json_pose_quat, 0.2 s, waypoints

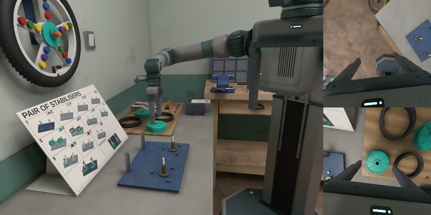R 484 -391 71, 0 0 -100, -70 -72 0, 118. L 563 300 304, 0 0 -100, 26 -97 0, 128. Base. Camera 978 519 442, -48 -83 -29, -86 51 -4
{"right": {"position": [0.484, -0.391, 0.071], "rotation": [0.000, -0.927, 0.376, 0.002], "gripper": 0.118}, "left": {"position": [0.563, 0.300, 0.304], "rotation": [0.001, -0.992, -0.130, -0.001], "gripper": 0.128}, "base": [0.000, 0.000, 0.000]}

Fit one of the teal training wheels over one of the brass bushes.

{"right": {"position": [0.483, -0.391, 0.067]}, "left": {"position": [0.563, 0.299, 0.304]}}
